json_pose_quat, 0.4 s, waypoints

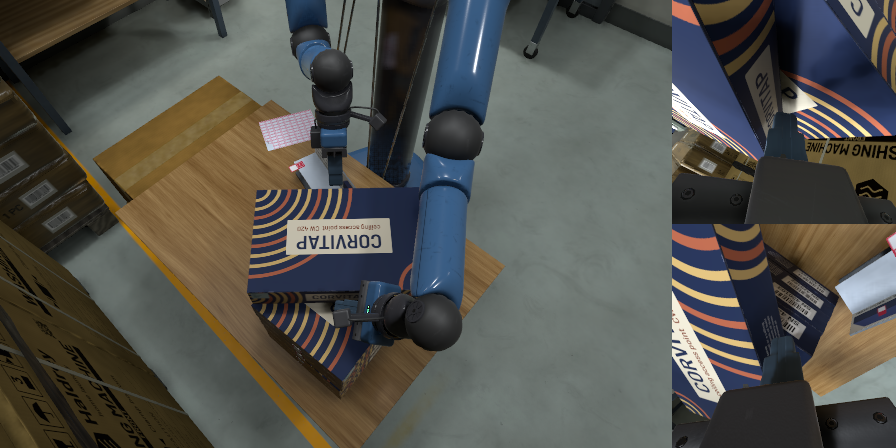R 426 148 965, 32 26 -91, -73 -55 -41, 0. L 643 327 961, 2 -64 -77, 85 42 -32, 0. Base. Camera 850 471 1694, -40 -31 -86, -59 80 -1
{"right": {"position": [0.426, 0.148, 0.965], "rotation": [0.192, -0.875, 0.436, -0.084], "gripper": 0.000}, "left": {"position": [0.643, 0.327, 0.961], "rotation": [0.175, 0.456, 0.823, -0.290], "gripper": 0.000}, "base": [0.000, 0.000, 0.000]}

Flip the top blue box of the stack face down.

{"right": {"position": [0.477, 0.140, 1.010], "rotation": [0.195, -0.803, 0.563, 0.016]}, "left": {"position": [0.616, 0.380, 0.986], "rotation": [0.247, 0.321, 0.874, -0.269]}}
